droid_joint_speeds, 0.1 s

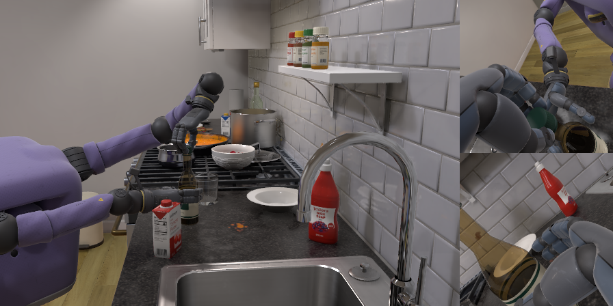R joints 93 -23 -85 63 18 -21 146, 493 373 100, -23 96 -15, 97 23 -1, 74, tips 17 -5 106, 26 85 107, 7 85 107. L joints 135 61 -87 73 132 -107 -54, 485 393 227, -1 1 -100, -11 99 1, 20, tips 18 -23 105, 26 -58 106, 7 -59 106. Torso joints 206. Camera 1397 -519 494, -62 75 -22, 77 64 -1

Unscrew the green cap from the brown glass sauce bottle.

[0.00, 0.00, 0.00, 0.00, 0.00, 0.00, 0.00, 0.11, 0.000, 0.000, 0.000, 0.000, 0.000, 0.000, 0.000, 0.000, 0.000, -0.02, -0.08, 0.02, -0.01, 0.00, 0.05, 0.04, 0.94, 0.000, 0.000, 0.000, 0.000, 0.000, 0.000, 0.000, 0.000, 0.000, 0.000]
